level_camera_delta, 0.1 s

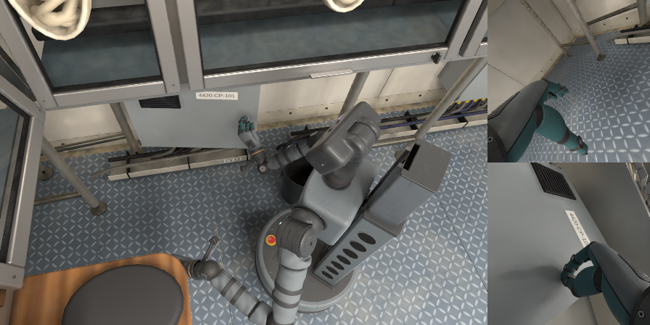R 41 1160 905, -2 1 100, -65 -76 0, 0, tips 13 40 123, 22 47 123, 7 59 125, -10 43 56, -22 41 51. L -196 1231 294, -14 99 4, 95 15 -28, 96, tips 15 12 123, 21 -106 124, 4 -106 125, -13 -107 122, -28 -104 102. Camera 1642, 2 86 51, 100 -3 0

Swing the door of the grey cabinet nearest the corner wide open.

R498494457501512502500t506534481i499497498m497475485r500500500l500500500 L500500500
